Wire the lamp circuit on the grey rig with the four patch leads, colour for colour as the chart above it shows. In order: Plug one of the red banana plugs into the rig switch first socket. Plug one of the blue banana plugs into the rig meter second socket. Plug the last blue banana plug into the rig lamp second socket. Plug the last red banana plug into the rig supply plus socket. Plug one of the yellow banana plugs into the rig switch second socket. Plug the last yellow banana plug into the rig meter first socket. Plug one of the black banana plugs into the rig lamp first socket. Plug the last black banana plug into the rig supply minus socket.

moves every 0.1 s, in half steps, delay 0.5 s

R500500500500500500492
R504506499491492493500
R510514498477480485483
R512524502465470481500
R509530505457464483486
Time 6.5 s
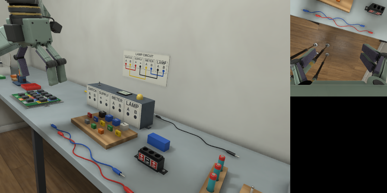C516 R434526369508599512589499455120e390492439

R504530515457456484500
R502528528461446486487e438542570
R499524545470436489500
R497522555474430490486
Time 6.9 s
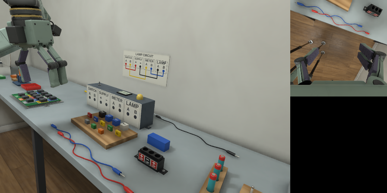C516 R435528369514599504593489464105e389494442

R494520566476422492500
R493518570477418494487e415498540
R487518575475414494500
R484518577475412494487
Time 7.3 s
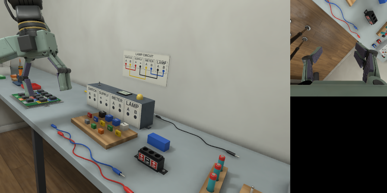C516 R436534373527595483596473502089e380505457

R478518580473410496500
R474516579469408497486e415492515
R470516580467406497500e413492512
R464518581465404497486e414492507
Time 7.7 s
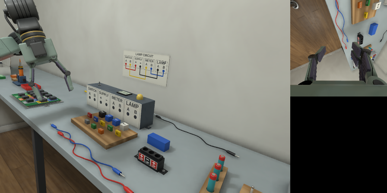C516 R435538387542590487578472557072e364507467

R460520577465404497500e420496505
R455522576463402498487e421496500
R451524575463400498500e422496496
R447524573461400498487e424498492
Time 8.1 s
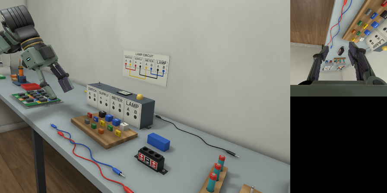C516 R430541403550587499525487596055e346507472

R444526566461402498500e427500489
R441528562461402498493e429502487
R438534558464402500500e433500484
R435538553466404503500e439498483
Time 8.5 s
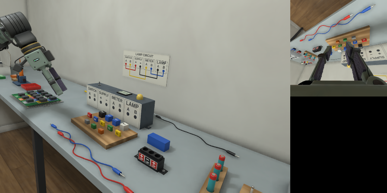C516 R422546419549587511458513590038e328506473

R432546545466408505500e442498481
R431550535471414507500
R431556525475422508500
R436558516481436509500
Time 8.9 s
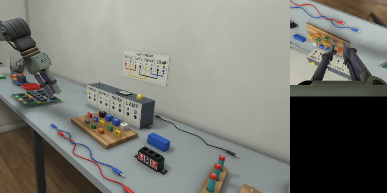C516 R410551433540590518412532536027e312506471

R453544509487456508500
R478520503
hold
hold
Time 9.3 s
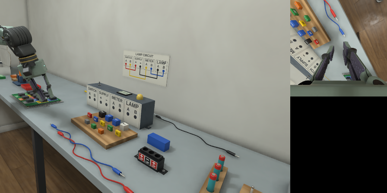C516 R396561441525595517409529470027e299507468

hold
B500498500
B498492500
B496484500
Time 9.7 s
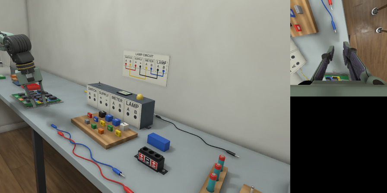C516 R388568443517597515420523445027e293508466

B495476500
B494469500
B493464500
B492461500
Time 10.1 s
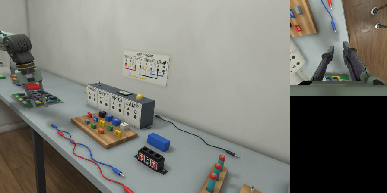C516 R389568443517597516419523446027e294508466

B491459500
B491459500
B492461500
B493466500
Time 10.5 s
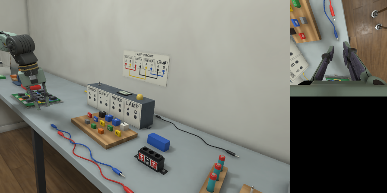C516 R397568436517597515419523446027e301508460

B494471500
B495478500
B497485500
B499494500
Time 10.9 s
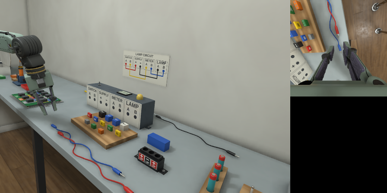C516 R410568424517597516419523446027e313508449

hold
hold
hold
hold
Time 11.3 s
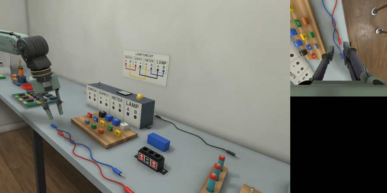C516 R419568417517597516419523446027e323508440

hold
hold
R502510502496496503500
R505524505493490505497
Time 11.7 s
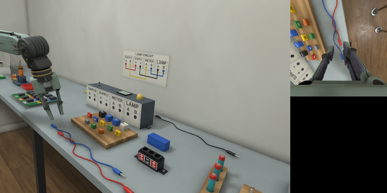C516 R419568417517597516419523446027e324508439

R510546511487480510500
R512564514482474513496
R512572514480472515500
R510570513484474515500
R507558509489480510500e533520515
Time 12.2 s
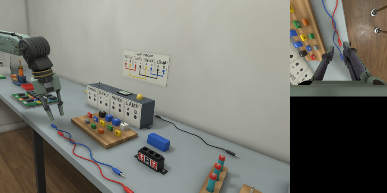C516 R419569417515598514420521444027e325508440

R505546505495490505500e520514509
R502530502498496502500
R500516500
R500506500
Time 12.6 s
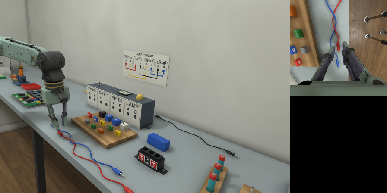C516 R422583420504600504430505429021e332512444

hold
hold
R498500500500500500490
R498498500500500500490
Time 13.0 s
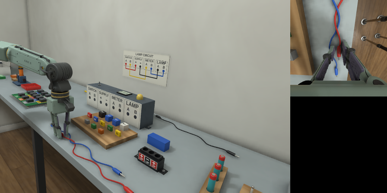C516 R423591421500600500435500424021e337515446

R498498500500500500479
hold
hold
hold
hold
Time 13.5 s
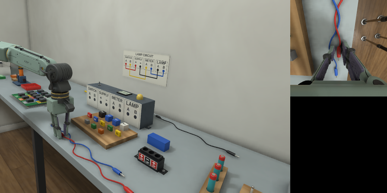C516 R423591421500600500436500424020e337515446

R500492500
R500484502
R496474513504506497500
R492468528509512493500
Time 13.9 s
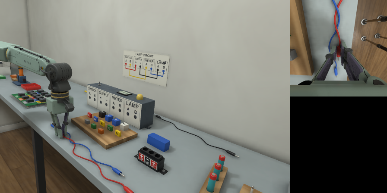C516 R422591421500600500436500424011e337515446

R483466549519522489500
R474466569528532485500
R462472591540544486500e406492454
R450480607551550490500e396496444
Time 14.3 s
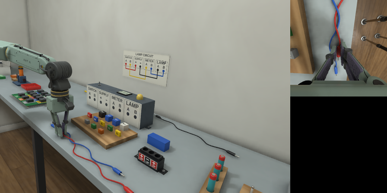C516 R422589421500600500435500424010e337515446

R439484615557554499500e399496435
R433484614556552507500e406496430
R431484614548550519500e429488436
R433486614535550531500e451478449
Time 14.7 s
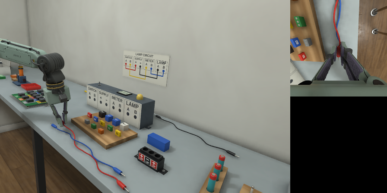C516 R418582432510598514423517438010e326513442

R449486611514550538500e486476478
R465486615496550541500e514502514
R494484614480552540500e548512549
R517484611471554537500e580512570
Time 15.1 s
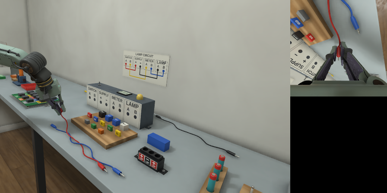C516 R406579456521587544407532481010e306512429

R544484600470556529500e601506575
R560488584471554519500e609516572
R565500565476544512500e605524562
R560512549481534509500e595524548
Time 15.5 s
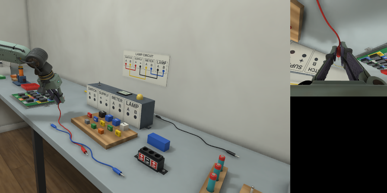C516 R396576479514589543402507517010e301510424

R548522533487524508500
R533528519491514507500
R518524509495506505500
R509518505496502503500
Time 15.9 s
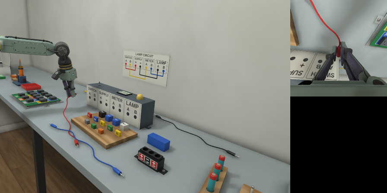C516 R405573499509598518415498552010e320513439

R503510504
hold
R500500500500500502500
hold
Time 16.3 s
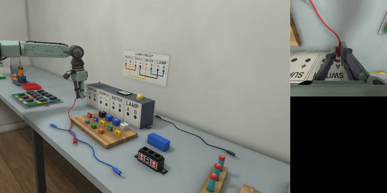C516 R414577505506600507423500564010e337517447

hold
hold
R500500502
R503500506
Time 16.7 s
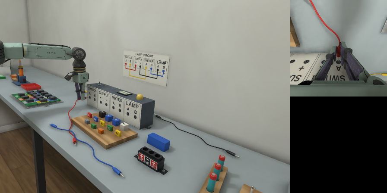C516 R415579506505600506424500564010e339519448

R505502507500500498500
R507502509
R507500509
R509500509
R509500509
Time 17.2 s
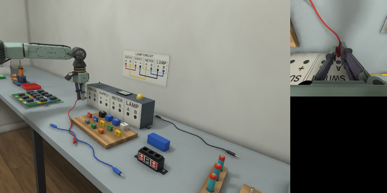C516 R415579506504600506424499564010e340519448

R510500511
R508498511
R508500511
R510500511
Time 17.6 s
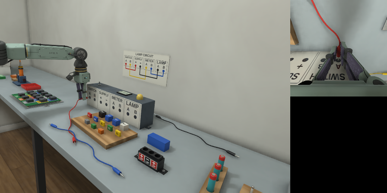C516 R416579508505600506424500564010e341520448

R510500511
R510500511
R510500511
hold
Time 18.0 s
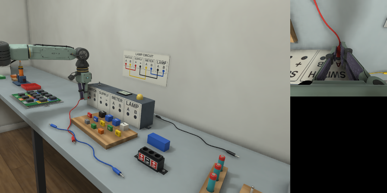C516 R418579509505600505424500565010e344520449

hold
R507500509
R510500511
R510500513
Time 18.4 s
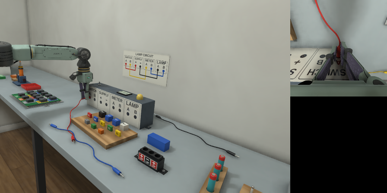C516 R419579511504600505424500564010e347521450

hold
hold
R503500504
R498500498e481490495
R497500496
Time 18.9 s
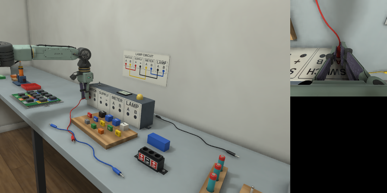C516 R419579511504600504423500564010e348521450

hold
hold
R500500500
hold
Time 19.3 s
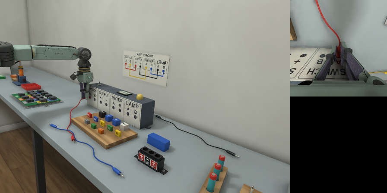C516 R419579511504600505423500564010e348521450

hold
hold
R500500498500500500516
hold
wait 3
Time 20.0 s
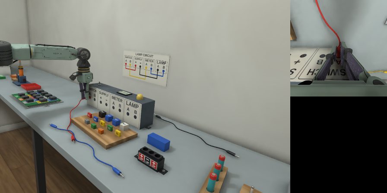C516 R419579511505600506424500564010e346520449

hold
hold
hold
R495494497
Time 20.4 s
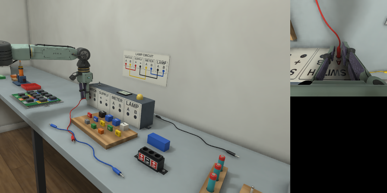C516 R419579510505600506423500564025e346520449

R493486493
R488472486502496500500
R486464476504492499500
R483456456509482494500
R482454436515470490500e422456466
R481458416523452480500e399448449
R482468396528440473500e390468442
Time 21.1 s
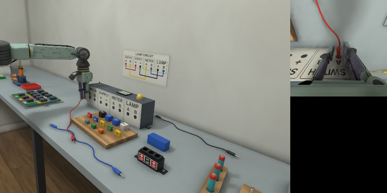C516 R418578510505600506423500564026e345520449

R483480381525430464500e394494444
R486486373519426456500
R485494369505424457500
R485502365490424461500e456492462
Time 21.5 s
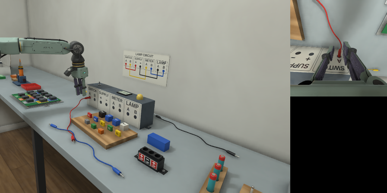C516 R415570502508599514416499554026e334513445

R485512367475424468500e474494478
R484520371465428473500e488496486
R486532385462434480500e493500495
R489540403467442485500
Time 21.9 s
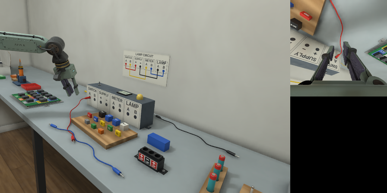C516 R411565479518591538402515511026e313509433

R491542431474456492500
R495538452481470497500
R498530476488484500500
R501520492494494501500
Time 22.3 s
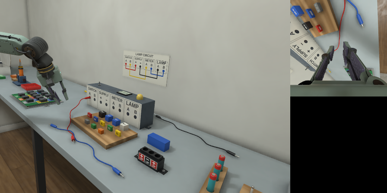C516 R408566451519591537416535458026e306507427

R500510498496498501500
R500504500
hold
hold
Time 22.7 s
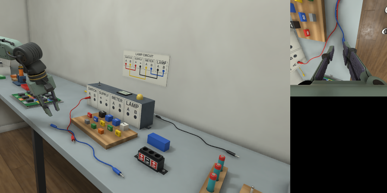C516 R406574436516595526438530428026e306508428

hold
hold
R503508504492496503500
R505520505485490508500
